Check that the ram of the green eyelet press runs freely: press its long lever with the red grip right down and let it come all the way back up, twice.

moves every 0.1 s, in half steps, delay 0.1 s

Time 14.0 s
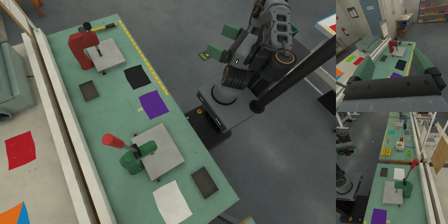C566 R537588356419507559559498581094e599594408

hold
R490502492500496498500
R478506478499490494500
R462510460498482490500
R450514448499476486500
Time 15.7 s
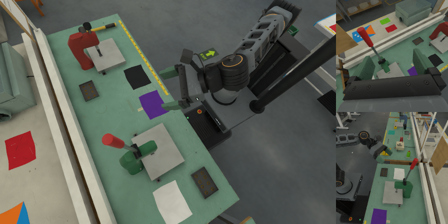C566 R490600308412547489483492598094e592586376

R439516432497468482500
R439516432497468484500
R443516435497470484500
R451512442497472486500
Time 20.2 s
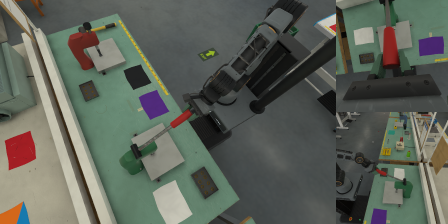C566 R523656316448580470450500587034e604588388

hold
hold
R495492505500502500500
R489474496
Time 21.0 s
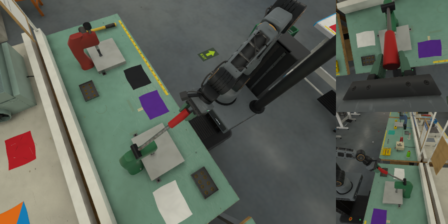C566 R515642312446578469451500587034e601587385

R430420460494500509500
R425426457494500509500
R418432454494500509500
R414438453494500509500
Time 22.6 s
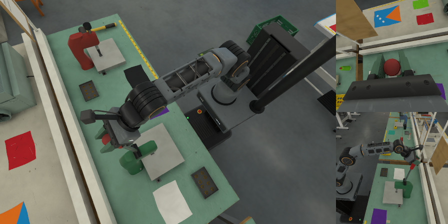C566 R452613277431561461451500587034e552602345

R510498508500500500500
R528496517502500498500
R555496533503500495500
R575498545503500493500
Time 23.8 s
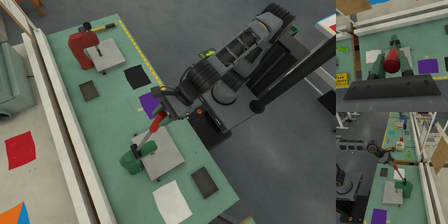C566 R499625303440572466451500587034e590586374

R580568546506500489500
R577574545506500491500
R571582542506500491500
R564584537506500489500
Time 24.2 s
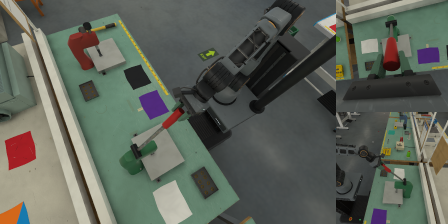C566 R515642312445577469451500587034e601587384

R555582533504500491500
R546576526505500493500
R532556518503500493500
R516534511
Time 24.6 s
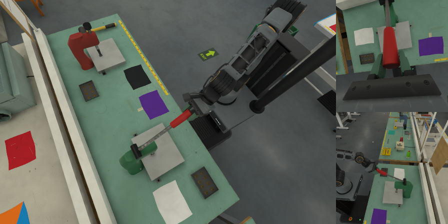C566 R523656316448580470451500587034e604588389

R507516505502500498500
hold
hold
R496492499500500500500
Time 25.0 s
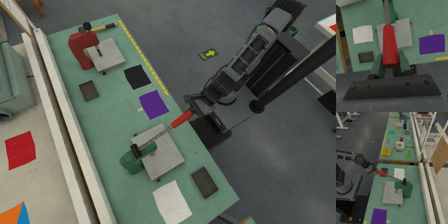C566 R523656316449580470451500587034e604588389

R487474494
R471448485499500504500
R459430477495500507500
R446422469496500509500
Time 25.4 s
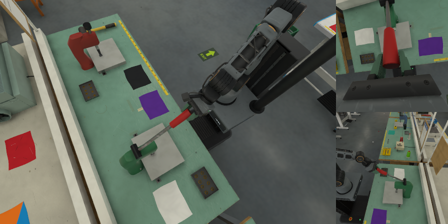C566 R518647314447579470451500587034e603588387

R434416463494500509500
R427418459494500509500
R421424456494500509500
R418432454494500509500
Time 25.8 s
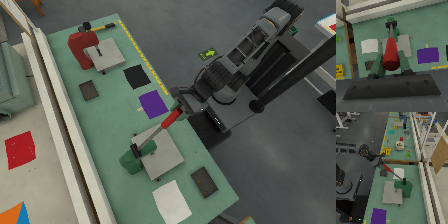C566 R504630306442575467451500587034e595586378

R414438451494500511500
R409446450494500511500
R405452448494500511500
R403462447494500509500
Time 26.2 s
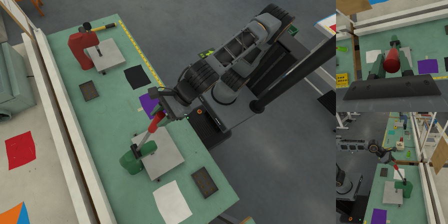C566 R483617294437569464451500587034e582586367

R401470447494500509500
R400478445494500511500
R398484446494500511500
R405492450494500509500
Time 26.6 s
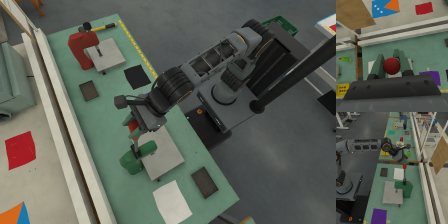C566 R462612283433564462451500587034e564593354

R417498456496500509500
R442502470495500507500
R464502482
R482500493
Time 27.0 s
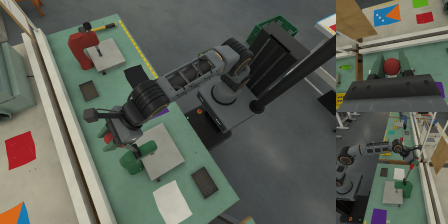C566 R452613277431561461451500587034e553601346

hold
hold
R496498501498500502511
hold
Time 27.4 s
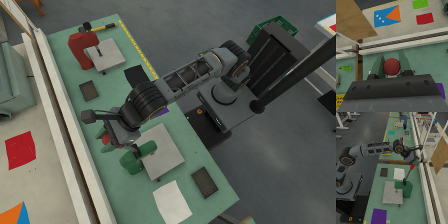C566 R452613277431561461451500587033e553601345

hold
hold
hold
R498500498
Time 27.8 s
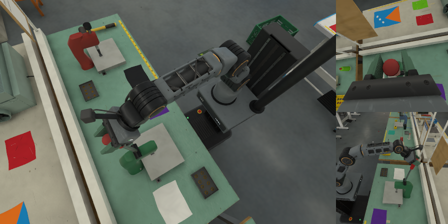C566 R451612277430560461451500587044e553601345

R502498500500500500535
R514494508
R532486518
R554476531
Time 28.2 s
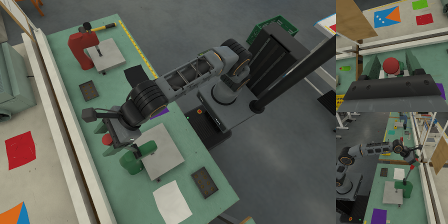C566 R456611279430560461451500587076e556599348

R568468540
R580464546
R582464546
R570470540
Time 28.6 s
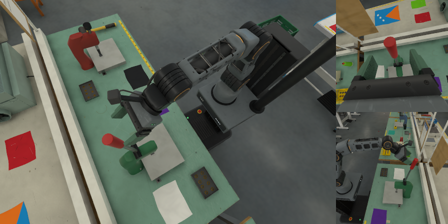C566 R473603289430560461451500587079e571590358

R552478529
R527490515
hold
hold
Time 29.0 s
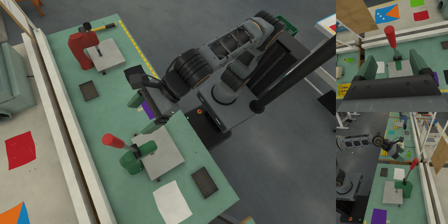C566 R478601292430560461451500587079e577587363

hold
hold
hold
hold
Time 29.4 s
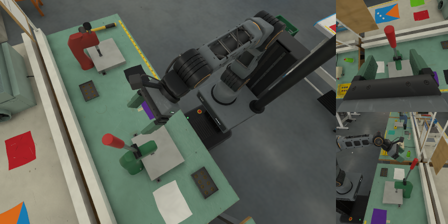C566 R478601292430560461451500587079e577587363

hold
hold
hold
hold
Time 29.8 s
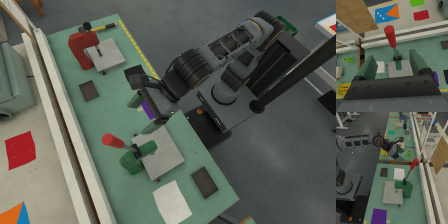C566 R478601292430560461451500587079e577587363

done
